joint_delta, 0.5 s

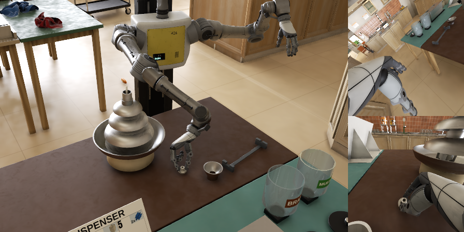R joints 90 21 -105 45 -112 84 -21, 810 -166 26, 52 -9 -85, -17 -99 0, 7, tips 16 33 135, 17 67 136, 7 47 80, -11 43 71. L joints -16 75 58 126 88 -98 21, 386 576 292, 0 0 -100, -100 0 0, 104, tips 9 10 133, 25 -112 135, 7 -113 135, -11 -113 131. Torso joints 581. Base. Camera 1855 -613 1022, -78 30 -55, 35 94 2

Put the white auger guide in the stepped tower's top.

R522515505519510519495493t500503498i501491497m500500494r500500494 L500500501500500500500500 B500500500
